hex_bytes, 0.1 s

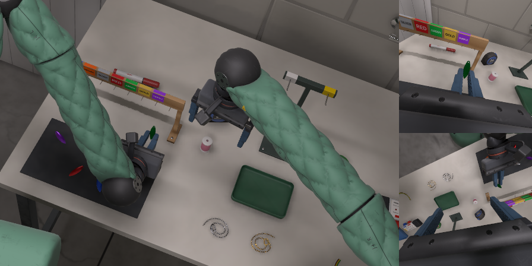R 226 1136 732, 0 100 0, -89 0 46, 110. L 95 1337 817, 31 37 88, 95 -2 -32, 13. Camera 1444, 14 84 53, 99 -16 0

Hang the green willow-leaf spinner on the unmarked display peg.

8007FF80080080080000081F8338797F88AE81CEA5
